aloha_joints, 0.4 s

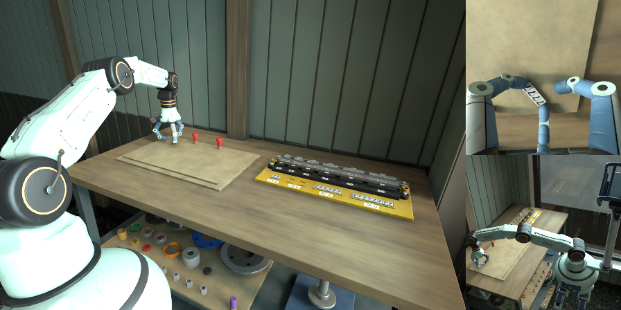R joints 72 57 45 11 75 -41, 192 -649 15, 1 0 -100, 83 -56 0, 48, tips 0 -37 137, 23 14 131, -28 18 133. Torso joints 166. Base. Camera -548 171 414, 43 -81 -40, -88 -47 0
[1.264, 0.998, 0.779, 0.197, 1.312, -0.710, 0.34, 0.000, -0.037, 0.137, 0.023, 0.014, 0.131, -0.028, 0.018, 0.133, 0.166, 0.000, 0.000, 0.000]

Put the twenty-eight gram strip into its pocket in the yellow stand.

[1.266, 0.991, 0.771, 0.198, 1.327, -0.709, 0.37, 0.000, -0.040, 0.141, 0.026, 0.015, 0.132, -0.030, 0.020, 0.138, 0.166, 0.000, 0.000, 0.000]
